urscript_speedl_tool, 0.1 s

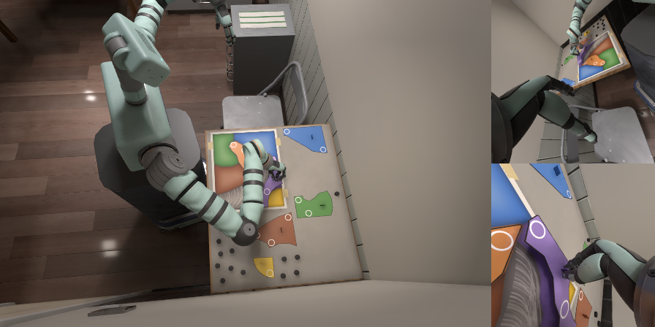R 170 1087 365, 3 93 -36, 100 0 9, 0, tips 13 32 105, 18 43 106, 4 46 105. L -49 854 880, 0 100 0, -57 0 82, 81, tips 13 10 103, 18 -89 104, 3 -90 105. Base. Camera 1137, 4 93 36, 100 -4 0

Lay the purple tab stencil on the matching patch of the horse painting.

speedl(in_tool([0.000, 0.000, 0.000, 0.00, 0.00, 0.00]), a=5) # right
rq_move(255) # right
set_thumb([0.000, 0.000, 0.000]) # right
set_index([0.000, 0.000, 0.000]) # right
set_middle([0.000, 0.000, 0.000]) # right
speedl(in_tool([0.000, 0.000, 0.000, 0.00, 0.00, 0.00]), a=5) # left
rq_move(0) # left
set_thumb([0.000, 0.000, 0.000]) # left
set_index([0.000, 0.000, 0.000]) # left
set_middle([0.000, 0.000, 0.000]) # left
set_base([0.000, 0.000, 0.00])
